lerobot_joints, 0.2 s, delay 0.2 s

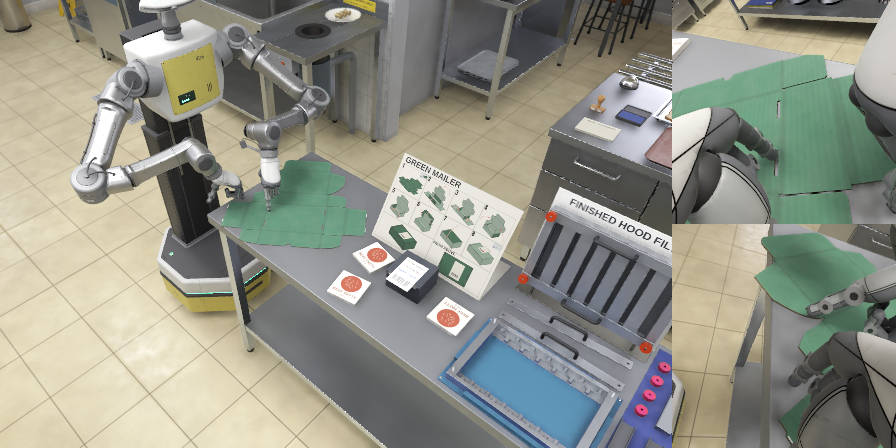R joints 39 59 -55 136 66 -70 16, 439 -153 26, -23 -14 -96, 41 88 -23, 73, tips 9 -10 133, 17 112 134, 6 47 81, -11 43 71. L joints 53 29 -66 115 42 -80 62, 533 -47 26, -24 -2 -97, -85 49 20, 75, tips 9 10 133, 17 -116 133, 6 -47 80, -11 -44 71. Torso joints 745. Base. Camera 1723 -945 1245, -50 54 -68, 73 68 -1
{"right_j1.pos": 38.9, "right_j2.pos": 58.6, "right_j3.pos": -54.8, "right_j4.pos": 135.5, "right_j5.pos": 66.4, "right_j6.pos": -70.3, "right_j7.pos": 15.7, "right_grip.pos": 71, "right_thumb_x.pos": 8.7, "right_thumb_y.pos": -10.1, "right_thumb_z.pos": 133.0, "right_index_x.pos": 16.7, "right_index_y.pos": 112.3, "right_index_z.pos": 133.9, "right_middle_x.pos": 6.5, "right_middle_y.pos": 46.7, "right_middle_z.pos": 80.6, "right_ring_x.pos": -10.9, "right_ring_y.pos": 43.3, "right_ring_z.pos": 71.2, "left_j1.pos": 52.7, "left_j2.pos": 28.7, "left_j3.pos": -65.8, "left_j4.pos": 115.4, "left_j5.pos": 41.8, "left_j6.pos": -80.3, "left_j7.pos": 62.3, "left_grip.pos": 72, "left_thumb_x.pos": 8.7, "left_thumb_y.pos": 10.1, "left_thumb_z.pos": 133.0, "left_index_x.pos": 16.5, "left_index_y.pos": -115.5, "left_index_z.pos": 132.8, "left_middle_x.pos": 6.5, "left_middle_y.pos": -46.6, "left_middle_z.pos": 80.3, "left_ring_x.pos": -10.8, "left_ring_y.pos": -43.5, "left_ring_z.pos": 71.5, "t1.pos": 744.7, "forward.pos": 0.0, "left.pos": 0.0, "turn_left.pos": 0.0}

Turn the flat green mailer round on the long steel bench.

{"right_j1.pos": 38.2, "right_j2.pos": 63.5, "right_j3.pos": -52.4, "right_j4.pos": 131.6, "right_j5.pos": 72.5, "right_j6.pos": -67.1, "right_j7.pos": 7.6, "right_grip.pos": 71, "right_thumb_x.pos": 8.8, "right_thumb_y.pos": -9.9, "right_thumb_z.pos": 133.1, "right_index_x.pos": 16.2, "right_index_y.pos": 111.4, "right_index_z.pos": 134.6, "right_middle_x.pos": 6.5, "right_middle_y.pos": 46.7, "right_middle_z.pos": 80.5, "right_ring_x.pos": -11.3, "right_ring_y.pos": 43.7, "right_ring_z.pos": 71.0, "left_j1.pos": 53.0, "left_j2.pos": 28.4, "left_j3.pos": -65.8, "left_j4.pos": 114.6, "left_j5.pos": 43.3, "left_j6.pos": -80.9, "left_j7.pos": 62.1, "left_grip.pos": 70, "left_thumb_x.pos": 8.8, "left_thumb_y.pos": 9.9, "left_thumb_z.pos": 133.1, "left_index_x.pos": 16.5, "left_index_y.pos": -112.5, "left_index_z.pos": 133.8, "left_middle_x.pos": 6.4, "left_middle_y.pos": -46.6, "left_middle_z.pos": 80.2, "left_ring_x.pos": -10.7, "left_ring_y.pos": -43.5, "left_ring_z.pos": 71.4, "t1.pos": 744.4, "forward.pos": 0.0, "left.pos": 0.0, "turn_left.pos": 0.0}
